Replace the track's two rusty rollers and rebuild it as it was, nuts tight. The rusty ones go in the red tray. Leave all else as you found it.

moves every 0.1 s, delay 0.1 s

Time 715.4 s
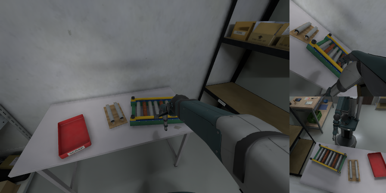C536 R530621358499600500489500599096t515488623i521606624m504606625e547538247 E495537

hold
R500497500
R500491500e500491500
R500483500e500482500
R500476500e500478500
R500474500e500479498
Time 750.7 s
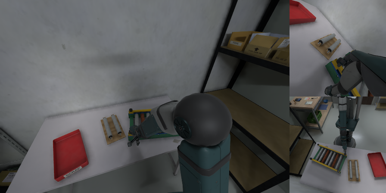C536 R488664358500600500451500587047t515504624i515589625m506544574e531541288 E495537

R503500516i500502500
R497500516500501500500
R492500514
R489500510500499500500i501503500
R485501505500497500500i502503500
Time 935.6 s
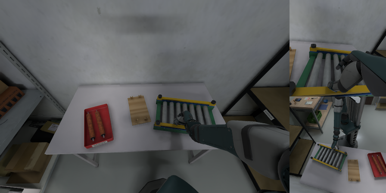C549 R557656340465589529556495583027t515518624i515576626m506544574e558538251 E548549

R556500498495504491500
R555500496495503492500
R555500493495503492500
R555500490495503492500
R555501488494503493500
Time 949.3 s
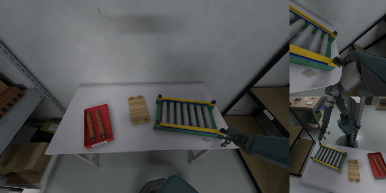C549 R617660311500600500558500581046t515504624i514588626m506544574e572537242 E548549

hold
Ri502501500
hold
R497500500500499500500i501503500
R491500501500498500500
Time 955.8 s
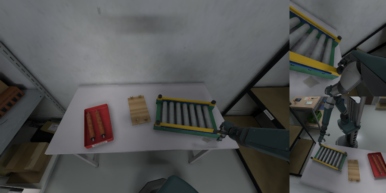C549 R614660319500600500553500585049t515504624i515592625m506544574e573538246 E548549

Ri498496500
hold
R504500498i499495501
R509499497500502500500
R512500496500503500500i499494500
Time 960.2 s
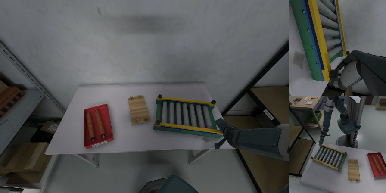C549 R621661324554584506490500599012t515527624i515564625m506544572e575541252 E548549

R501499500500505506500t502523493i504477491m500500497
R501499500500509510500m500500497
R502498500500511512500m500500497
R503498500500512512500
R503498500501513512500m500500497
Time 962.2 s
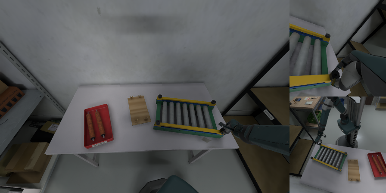C549 R622661324489599512573499569011t510528624i518563625m506545563e578541250 E548549

R502500497505509505500
R502500498503506503500t515523492
R501500498
hold
hold
R501500498502504502500t516523492
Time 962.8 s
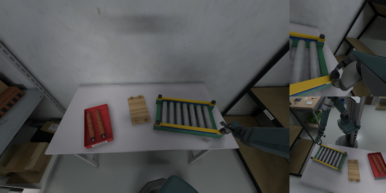C549 R622661324486597519579500561011t511528623i518564626m506545563e578541250 E548549

R502500497505508503500
R502500497508512505500
R501500496510514506500
R501501496512515506500
R502501496513514506500
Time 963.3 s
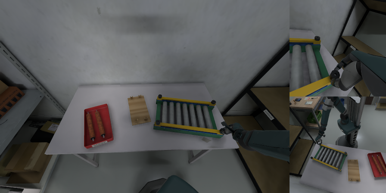C549 R622661324483594531587499549011t511528623i518564626m506545563e578541250 E548549

R502501496513514506500
R502501495514513506500
R502501496512511505500
R502501496510509504500t512516496i500480493
Rt505505499i500493498
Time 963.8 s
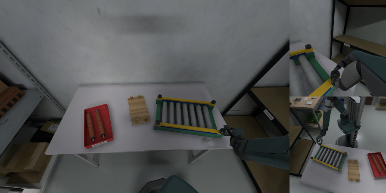C549 R621661324484582554596499529011t510529623i518566626m506545563e579542251 E548549

Rt501498500i500501500
Rt502496500i501502499
Rt501495500i500504499
Rt503490501i499508499m500499505
Rt504493501i498507500m500500506
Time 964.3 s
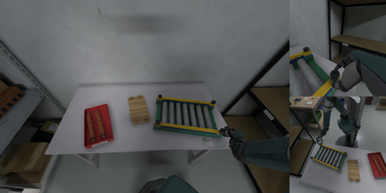C549 R622661323485579559597500525017t510525623i518569626m506545563e580542251 E548549

R501500500t504496501i498503500m500500506
Ri498500500m500500506
Ri499499500
Rm500500503
Rt500501500
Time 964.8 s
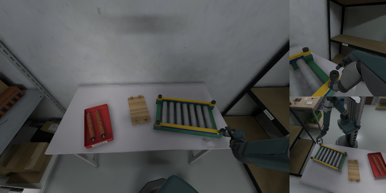C549 R622661323485579559597500525026t515519624i516575626m506544573e580542251 E548549

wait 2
R500500501497498499500
R500499501493495497500
R500498502490491496500
R500498502488489495500
R500499503487488495500
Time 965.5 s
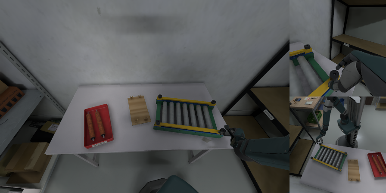C549 R622661323484585551595499532025t515519624i516575626m506544574e579541250 E548549

R500499503487488495500
R500498503488487495500
R500498502489487494500
R500499502490486494500
R499499503490486493500
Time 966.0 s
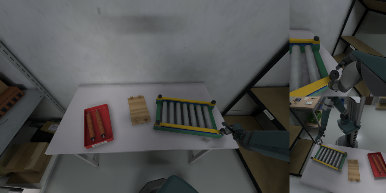C549 R622661324484595527585499553025t515519624i516575626m506544574e578541249 E548549

R499500503491485493500
R499499502492485493500
R498499502492485493500
R498499502493485492500
R499500502494485492500
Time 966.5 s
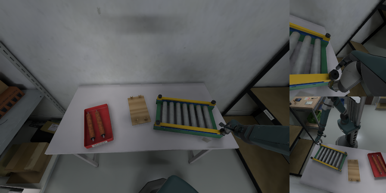C549 R622660324492599507568500573025t515519624i516575626m506544574e577541250 E548549

R498500501494485492500
R498500501494485492500
R498500501495486491500
R498500501496488492500
R498500501497491494500
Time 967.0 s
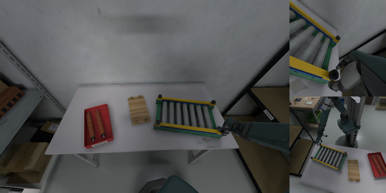C549 R622660324508600497545500589025t515519624i516575626m506544574e577541251 E548549

R499500501498495497500
R500500500499498499500
R500500500
hold
Ri499499500
Rt501505500i500494499
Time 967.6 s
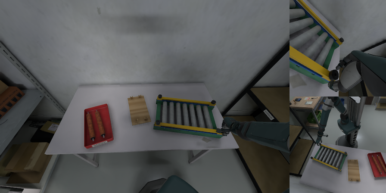C549 R622660324514599494537500593025t515519624i516575626m506544574e577541251 E548549

Rt500504500i500495500
Rt500504500i500495500
Rt500504500i500496500
Ri500495500
Rt500504500i500495500
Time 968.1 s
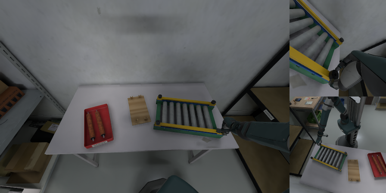C549 R622660324513599494537500593017t515524624i515568625m506544574e577541251 E548549

Ri500497499
Rt501512497i502489496m500500498
Rt502520494i503481493m500500497
Rt502523493i503478493m500500497
R500500500501503502500i503478493m500500497
R501500500502507504500t502522493m500500497
R501500500504511507500m500500497
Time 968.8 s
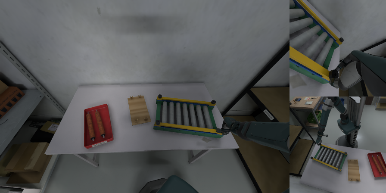C549 R622661324512599495539500592013t515527624i515565625m506544570e577541251 E548549

R502500499505513508500t503520494i503482494m500500497
R502500499505514508500t503513497i501489497m500500497
R502500499505514508500i501488497m500500497
R502500498506515508500t505516496i501486496m500500497
R502500498507515508500t506518495i502484495
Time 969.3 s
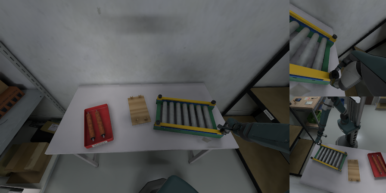C549 R622661324498600502559500581013t512526624i516565625m507544565e577541251 E548549

R502500498507515508500t507521494i502482494m500501498
R502500497507514507500t509523493i503480493
R502500497506512506500t510522493
R502500498505509504500t511522493
R502500498503505502500i501480492
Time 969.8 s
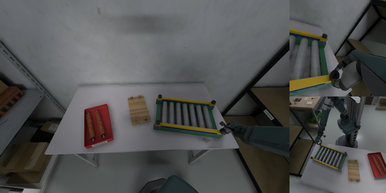C549 R622661324487598516577500564012t510528623i517564625m507545562e578541250 E548549

hold
Rt513521493
hold
R502500499500501500500
R502500498503504502500t515522493
R502500497505508503500
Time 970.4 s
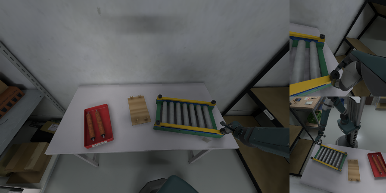C549 R622661324486597519579500561012t509528623i516564625m507545562e578541250 E548549

R502501496508511505500
R502501496510514506500
R502501495512515506500t516522493i502481493
R502501495513514506500
R502502494513514506500t518522493
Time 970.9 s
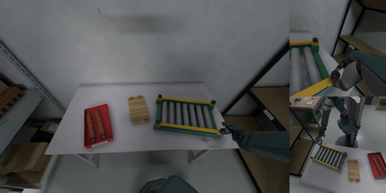C549 R622661324483592536589499545011t508529623i516564625m507545562e578541250 E548549

R503502494513513505500
R503502494512511505500
R503502495509509504500t513516496i502485495
R503502496505506502500t505505499i501494498
R503501496502503501500t500499500i500501500
